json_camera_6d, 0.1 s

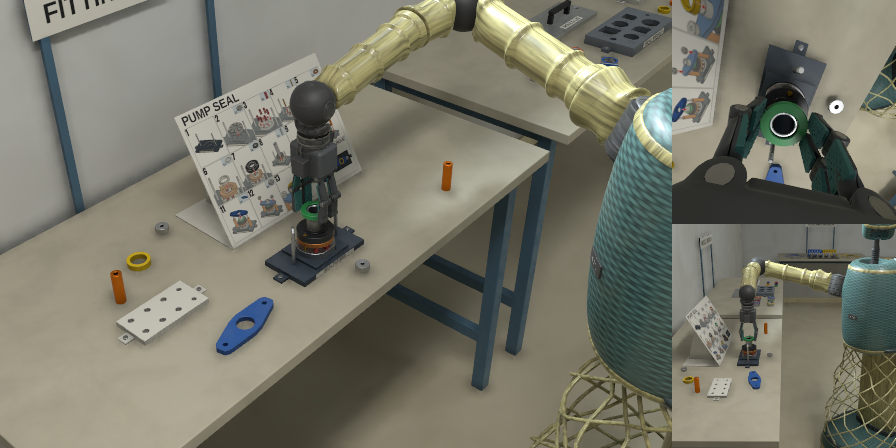R -43 -38 1742, 0 81 58, 77 37 -52, 56. Base. Camera 1112, 0 -81 -58
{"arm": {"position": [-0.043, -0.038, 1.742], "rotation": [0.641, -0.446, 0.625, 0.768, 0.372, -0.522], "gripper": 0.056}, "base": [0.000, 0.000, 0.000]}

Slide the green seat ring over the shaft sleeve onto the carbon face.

{"arm": {"position": [-0.044, -0.033, 1.745], "rotation": [0.641, -0.446, 0.625, 0.768, 0.372, -0.522], "gripper": 0.048}, "base": [0.000, 0.000, 0.000]}
